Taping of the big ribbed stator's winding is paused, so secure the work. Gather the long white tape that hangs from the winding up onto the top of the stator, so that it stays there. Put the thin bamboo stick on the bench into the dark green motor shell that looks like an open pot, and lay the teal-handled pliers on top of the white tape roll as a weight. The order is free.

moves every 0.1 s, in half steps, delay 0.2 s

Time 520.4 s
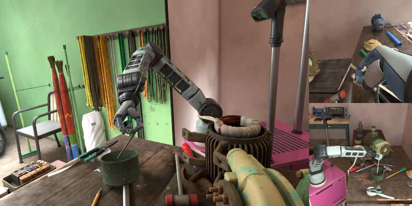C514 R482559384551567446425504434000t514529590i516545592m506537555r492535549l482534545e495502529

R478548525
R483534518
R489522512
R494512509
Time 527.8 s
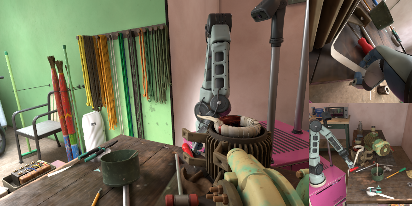C514 R542606439500600500407500464007t514525590i515552592m506537562r492534555l482533550e581474509

Rt501503500i501495500
Rt500503500i501495500
Rt500503500i501495499
Rt500504500i501495499
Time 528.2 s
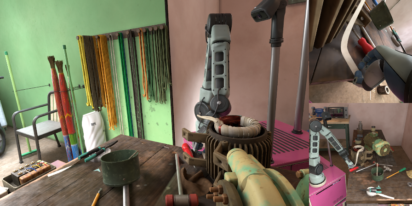C514 R542606439500600500407500464001t515528590i516546592m506537562r492534555l482533550e581474509

R500500500t500504500i500495499
Rt500504500
R501502502t500505500
hold
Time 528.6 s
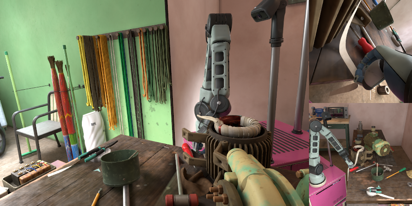C514 R542606439500600500407500464000t515531591i516541591m506537562r492534555l482533550e581474509

Rt500505500
hold
hold
Rt500505499
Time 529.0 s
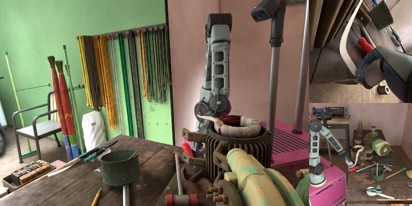C514 R542606439500600500407500464000t514533591i516541592m506537562r492534555l482533550e581474509

hold
R500502500
hold
Rt501505499
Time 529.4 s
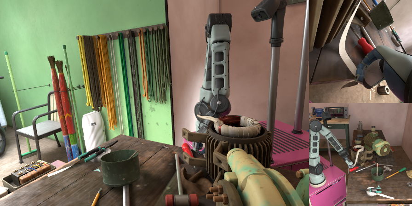C514 R542606439500600500407500464000t514534591i516542592m506537562r492534555l482533550e581474509

Rt501501498i501498498
Rt501506496i501494495m500500499r500500499l500500499
Rt502511494i502490493m500500497r500500497l500500498
Rt502513493i501488492
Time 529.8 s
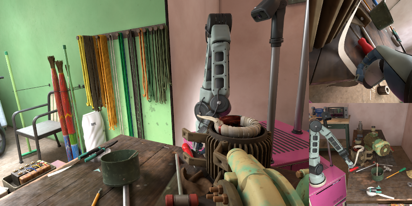C514 R542606439500600500407500464000t514534591i516542592m506537562r492534555l482533550e581474509

Ri501489492m500500497l501500498
Rm500500497r500500498l501500498
Rr500500498
R501502502m500500497r500500498l500500498
